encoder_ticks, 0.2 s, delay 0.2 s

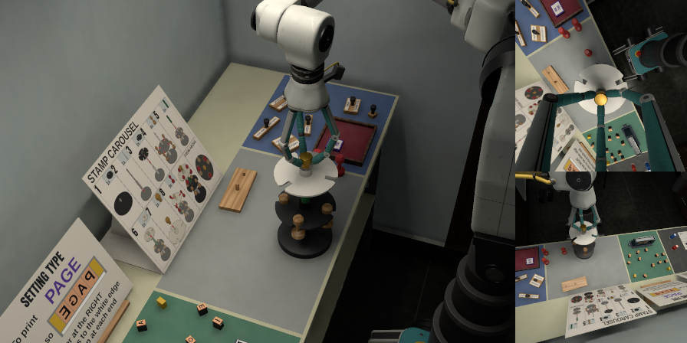R joints 98 37 -89 117 -86 92 136, 398 -56 252, 0 0 -100, -56 83 0, 22, tips 0 -18 198, 16 7 199, -14 8 198. Torso joints 307. Base. Camera 74 830 1140, 31 -64 -70, -91 -40 -4
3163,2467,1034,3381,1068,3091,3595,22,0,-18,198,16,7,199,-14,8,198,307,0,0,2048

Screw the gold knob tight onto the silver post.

3162,2467,1032,3381,1067,3089,3674,7,0,-8,196,1,1,194,-2,2,194,307,0,0,2048
